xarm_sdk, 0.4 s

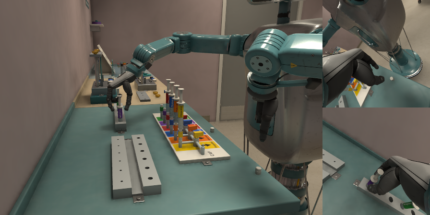R 635 -98 85, -2 24 -97, 100 9 1, 21, tips 16 22 124, 16 72 125, 6 43 74. L 267 273 113, 0 0 -100, 41 91 0, 16, tips 15 -25 125, 16 -69 125, 6 -43 74. Base. Camera 573 833 335, -10 -96 -26, -99 10 0
right.set_servo_cartesian([634.6, -98.2, 84.6, 179.7, -14.1, 95.5])
right.set_gripper_position(183)
right.move_thumb(15.6, 22.1, 124.1)
right.move_index(15.5, 72.2, 125.0)
right.move_middle(6.5, 43.4, 74.3)
left.set_servo_cartesian([267.4, 272.7, 112.6, 179.9, 0.1, 155.5])
left.set_gripper_position(138)
left.move_thumb(14.8, -25.3, 124.6)
left.move_index(15.5, -68.7, 125.1)
left.move_middle(6.0, -43.0, 74.2)
base.move(0.0, 0.0, 0.0)

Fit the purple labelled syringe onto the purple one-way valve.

right.set_servo_cartesian([634.6, -98.4, 84.7, 179.6, -14.2, 95.4])
right.set_gripper_position(115)
right.move_thumb(15.2, 27.1, 124.1)
right.move_index(14.6, 67.2, 125.0)
right.move_middle(6.5, 43.4, 74.5)
left.set_gripper_position(141)
left.move_thumb(15.0, -25.4, 124.7)
left.move_index(15.7, -67.9, 124.4)
left.move_middle(6.0, -43.2, 74.5)
base.move(0.0, -0.2, 0.0)
